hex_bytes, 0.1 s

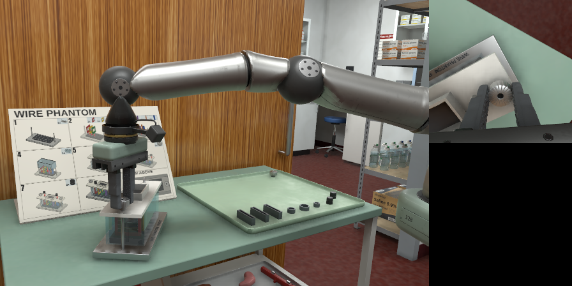R -175 258 701, 0 100 0, -43 0 -90, 27. Base. Camera 1242, 1 19 98, 100 -4 0

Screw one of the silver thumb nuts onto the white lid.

7FF80C800801803A97FFF800800800
